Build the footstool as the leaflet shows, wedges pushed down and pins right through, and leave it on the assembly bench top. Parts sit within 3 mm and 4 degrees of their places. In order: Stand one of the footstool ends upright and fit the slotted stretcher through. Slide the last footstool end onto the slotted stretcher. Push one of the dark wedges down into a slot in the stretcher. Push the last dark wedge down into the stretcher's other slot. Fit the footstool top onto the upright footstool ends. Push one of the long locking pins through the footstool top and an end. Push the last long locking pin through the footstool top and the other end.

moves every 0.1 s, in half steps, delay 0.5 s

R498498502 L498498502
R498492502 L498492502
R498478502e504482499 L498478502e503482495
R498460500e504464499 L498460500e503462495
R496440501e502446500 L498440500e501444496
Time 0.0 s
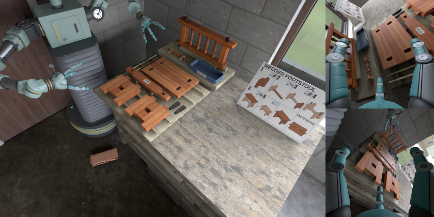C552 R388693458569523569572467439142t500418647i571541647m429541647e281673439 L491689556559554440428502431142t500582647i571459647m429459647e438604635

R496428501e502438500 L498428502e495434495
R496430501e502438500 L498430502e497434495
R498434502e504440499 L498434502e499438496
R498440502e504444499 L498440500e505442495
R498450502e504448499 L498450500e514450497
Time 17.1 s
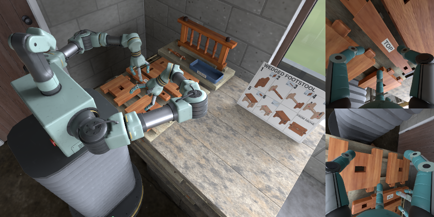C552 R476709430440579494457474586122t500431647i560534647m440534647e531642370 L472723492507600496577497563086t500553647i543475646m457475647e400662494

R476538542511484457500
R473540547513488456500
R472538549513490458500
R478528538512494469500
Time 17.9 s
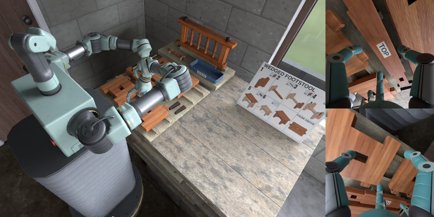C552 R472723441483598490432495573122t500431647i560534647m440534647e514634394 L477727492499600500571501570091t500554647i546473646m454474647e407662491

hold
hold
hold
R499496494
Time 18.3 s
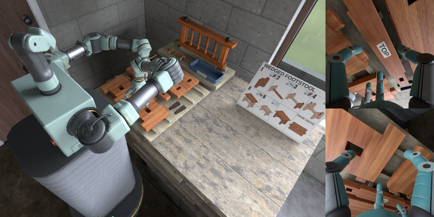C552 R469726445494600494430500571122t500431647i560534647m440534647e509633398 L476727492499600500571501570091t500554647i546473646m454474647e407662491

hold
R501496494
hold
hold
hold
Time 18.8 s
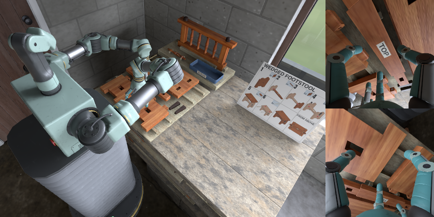C552 R470726445494600494430500571122t500431647i560534647m440534647e509633398 L477727492499600500571501570091t500554647i546473646m454474647e406662491

hold
Re511530495
Re522560489
R499498496e529584483
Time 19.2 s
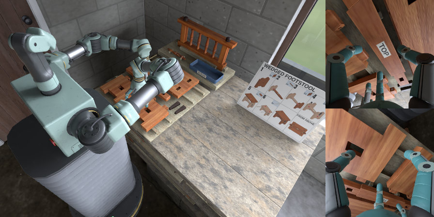C552 R470726444494600494430500571122t500431647i560534647m440534647e510633398 L477727492499600500571501570091t500554647i546473646m454474647e406662491

Re531598481
Re522602481 Le503502497
Re515606482
Re507604484
Re501598485
Re495594487
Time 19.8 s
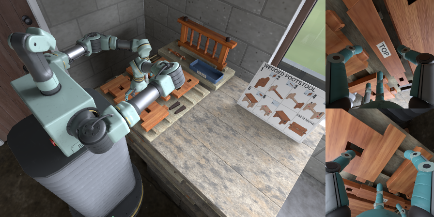C552 R469726444494600494429500571122t500431647i560534647m440534647e514643396 L476727492499600500571501570091t500554647i546473646m454474647e406663491

Re490586490
hold
hold
hold
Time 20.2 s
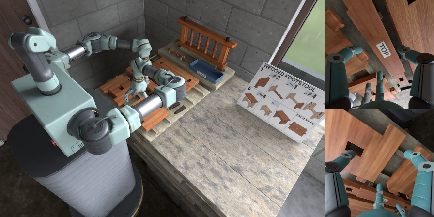C552 R469726444494600494429500571122t500431647i560534647m440534647e516658393 L477727492499600500571501570091t500554647i546473646m454474647e406662491

hold
hold
hold
R500514498 L500514498
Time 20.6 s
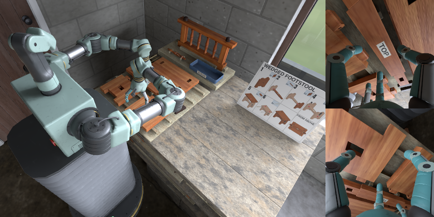C552 R470726444493600494430500571122t500431647i560534647m440534647e515668391 L477727492499600500571501570091t500554647i546473646m454474647e406663491

R500530498 L500532498
R500544500 L500544498
R500548500 L500546498502500498500
R500546498 L500542498
R500540498 L499540496
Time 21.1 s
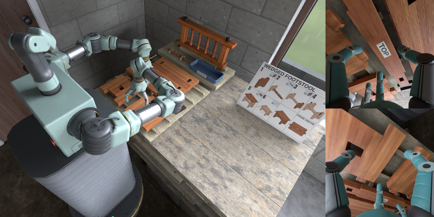C552 R470726444494600494430500571122t500431647i560534647m440534647e515669391 L477727492499600500571501570091t500554647i546473646m454474647e407663491

R499528496 L499528496
hold
hold
L500498498
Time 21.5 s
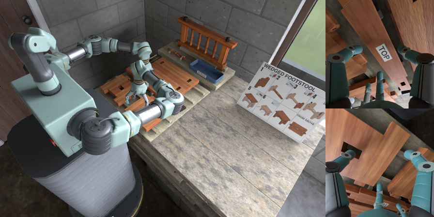C552 R470732445494600494430500571122t500431647i560534647m440534647e513673391 L477733492499600500571500570091t500554647i546473646m454474647e407667490

hold
hold
Rt500506500i495497500m505497500 Lt500495500i495503500m504502500
hold
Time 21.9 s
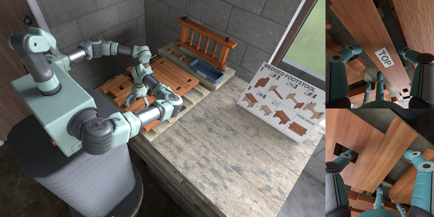C552 R470737445494600494430500571122t500431647i560534647m440534647e513676390 L477738492500600500571500570091t500554647i546473646m454474647e406669490

Ri495497500m505497500 Lm504502500
Ri495497500m505497500 Lt500495500i496503500m504502500
Ri495497500m505497500 Lt500500499i496503500m504502500
Rt500502500i495497500m501500500 Lt500501500i496503500m504502500
Rt500503500i495497500 Li501500500m504503500
Rt500499500i495497500 Li501499500m504503500
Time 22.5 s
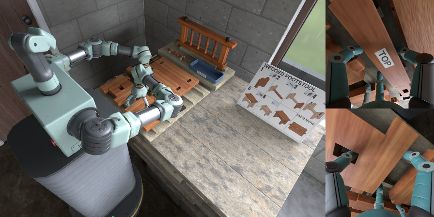C552 R470737445494600494430500571112t500436647i556532646m444532646e513676390 L477738492500600500571500570083t500550647i542476646m457475647e407669490

Ri495497500m499500500 Lm504503500
Rt500502500i499498500m502498500 Lm504503500
Rt500514500i485490500m516490500 Lm504503500
Rt500526498i471482495m531482496 Lm505503500
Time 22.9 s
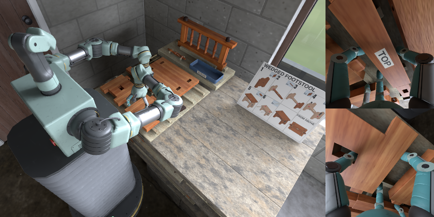C552 R470737445494600494430500571105t500438647i550530646m447531646e513676390 L477738492500600500571500570078t500551647i540477646m462478647e407669490

Rt500534496i462477489m538478491
Rt500535496i471477491m528478493 Lt500495499i494504499m506504498
Rt500543492i478474490m520475492 Lt500483497i480512495m518512493
Rt500540493i487473492m512475493 Lt500472493i468519488m529519486
R500498498500500500500i488471492m511473493 Lt500468492i470519487m530521484
Lt500464490i478520489m523523487
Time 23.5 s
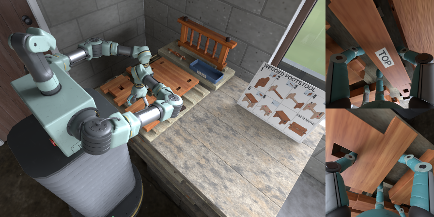C552 R470737445494600494430500571086t500439646i536528646m462528646e513676390 L477738492500600500571500570075t500551647i540477646m466479647e407669490

Ri490470492m509473493 Li489520493m514523490
Ri491470493m508473494 Lt500465490i493520494m510525491
Ri492470493m507473494 Li493521494m509526491
Ri493470493m506473494 Li494522494m508527491
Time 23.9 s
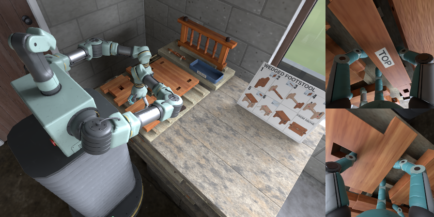C552 R470737445494600494430500571076t500439646i527526644m471526645e513676390 L477738492500600500571500570055t500549646i522481643m480481643e407670490

Ri494470493m505472494
Ri495469493m503472494 Li495522493m506528490
R501484496 L497496497i496522493
R501460496i496470493m502472494 L494494493i497522494m505528491
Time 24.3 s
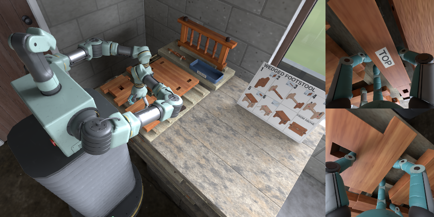C552 R470737445494600494430500571076t500437646i527525645m471525645e513676390 L477738492500600500571500570049t500549646i517482642m485482642e406670490

R500432490503490495500 L492486490i499522494m504528491
R496410480510476490500 L492474490m503529491
R497402468515460484500 L490458490i500522495m502528492
R499408457523448483500 L485446489i501523495
R506418452529442481500e541446464 L475442487
